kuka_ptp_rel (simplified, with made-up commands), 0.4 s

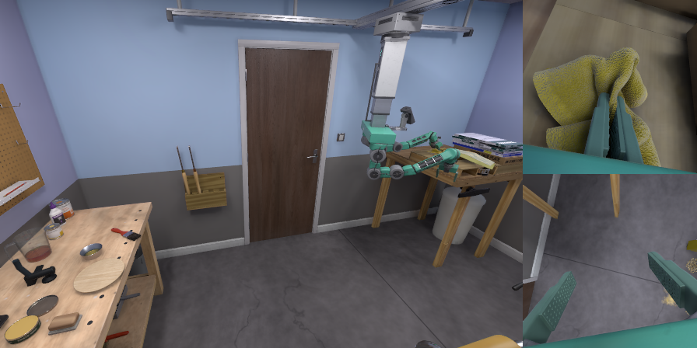R joints 6 0 87 40 141 150 -113, 541 -207 1240, 23 33 -92, 84 -54 1, 104. L joints 21 56 27 29 151 84 -17, 765 542 1255, 60 31 -74, 46 -89 1, 5. Torso joints 416. Base. Camera -440 -2218 1989, -25 88 -40, 96 27 0

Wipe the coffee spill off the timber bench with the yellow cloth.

L: PTP_REL {A1 5.16, A2 -2.56, A3 2.30, A4 1.87, A5 3.02, A6 1.76, A7 -5.80}
L: GRIP(0.0)
